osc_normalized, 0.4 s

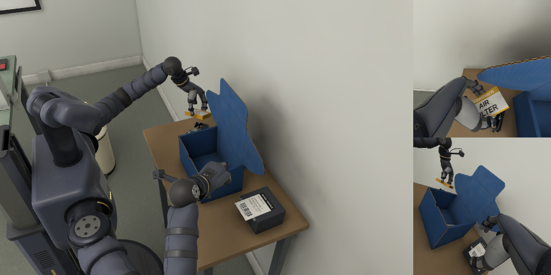R 432 -174 997, 30 21 -93, 75 54 37, 65, tips 15 6 125, 24 86 125, 7 87 125, -10 40 66, -21 39 59. L 547 273 928, -9 -47 -88, -86 -41 30, 51, tips 15 -12 125, 23 -78 126, 6 -79 125, -10 -43 56, -22 -42 51. Base. Camera 170 -749 1738, 28 70 -66, 93 -38 0

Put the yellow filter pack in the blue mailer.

[0.000, 0.000, 0.000, 0.000, 0.000, 0.000, -0.36, 0.000, 0.000, 0.000, 0.000, 0.000, 0.000, 0.000, 0.000, 0.000, 0.000, 0.000, 0.000, 0.000, 0.000, 0.000, -0.198, -0.459, 0.192, -0.229, 0.028, 0.212, 0.24, 0.000, 0.000, 0.000, 0.000, 0.000, 0.000, 0.000, 0.000, 0.000, 0.000, 0.000, 0.000, 0.000, 0.000, 0.000, 0.000, 0.000, 0.000]
